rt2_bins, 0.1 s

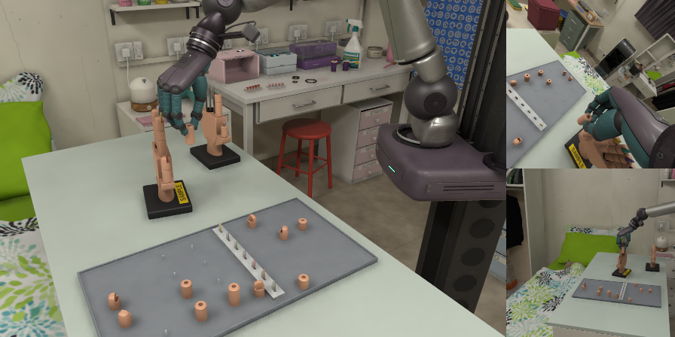R 604 178 236, 0 0 -100, 70 71 0, 7, tips 14 35 124, 21 62 126, 4 52 124, -12 51 122, -27 53 109. Base. Camera 503 921 528, -3 -89 -46, -100 3 0

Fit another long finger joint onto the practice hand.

0 126 107 133 128 128 126 255 128 128 128 128 128 128 128 128 128 128 128 128 128 128 128 128 128 128
